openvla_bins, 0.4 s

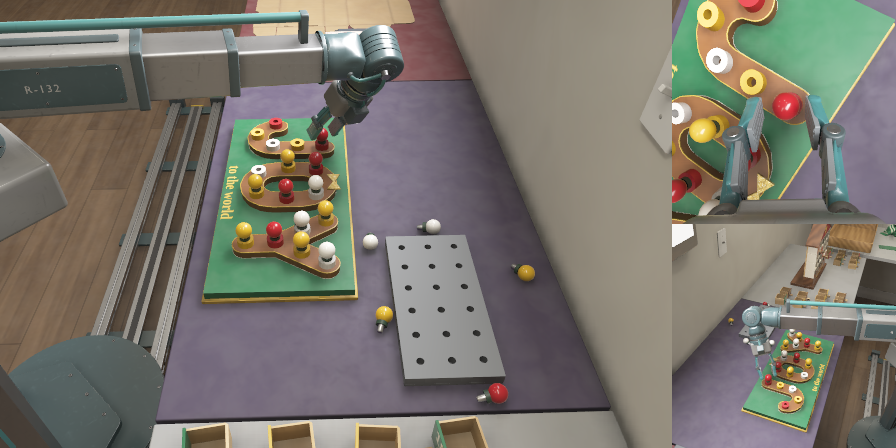R -23 -188 1097, -42 40 81, 81 -24 54, 39. Base. Camera 1457, 0 -73 -69

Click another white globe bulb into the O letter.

168 153 91 95 164 144 147 128 128 128
